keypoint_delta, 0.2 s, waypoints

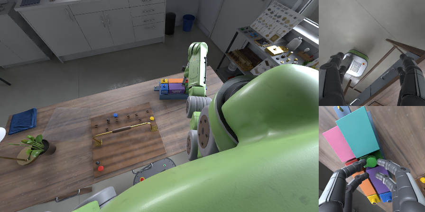R 185 645 552, -4 100 0, -33 -1 -94, 22, tips 19 -19 147, 18 19 147, -18 15 146, -18 -15 146. L -533 650 -337, 0 100 0, -84 0 55, 126, tips 18 74 147, 18 -74 147, -18 -74 147, -18 74 147. Base. Head -30 60. Camera 775, 0 87 50, 100 0 0

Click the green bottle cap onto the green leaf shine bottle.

R500500500494500484506500517t500517493i500476490m500480491r500520491 L500500500500500500500500500 B500500500
